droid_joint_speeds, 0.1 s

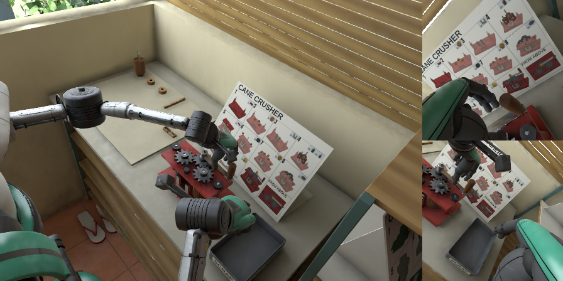R joints 68 89 -38 129 85 -75 32, 432 -289 263, 0 1 -100, 98 18 0, 96, tips 15 -12 123, 23 106 124, 6 106 125, -10 40 66, -21 39 60. L joints 93 -1 -76 65 44 -87 65, 614 -90 187, 0 5 -100, -100 -6 0, 36, tips 15 -21 125, 24 -72 126, 7 -72 125, -10 -41 66, -22 -39 59. Torso joints 230. Base. Camera 159 -502 846, 51 52 -68, 77 -63 9

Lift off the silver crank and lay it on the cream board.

[0.00, 0.01, 0.00, 0.01, 0.01, 0.01, 0.00, 0.00, 0.000, 0.000, 0.000, 0.000, 0.000, 0.000, 0.000, 0.000, 0.000, 0.000, 0.000, 0.000, 0.000, 0.000, 0.000, -0.09, -0.07, -0.08, -0.10, -0.09, 0.01, 0.06, 0.62, 0.000, 0.000, 0.000, 0.000, 0.000, 0.000, 0.000, 0.000, 0.000, 0.000, 0.000, 0.000, 0.000, 0.000, 0.000, 0.000, 0.000, 0.000, 0.00]
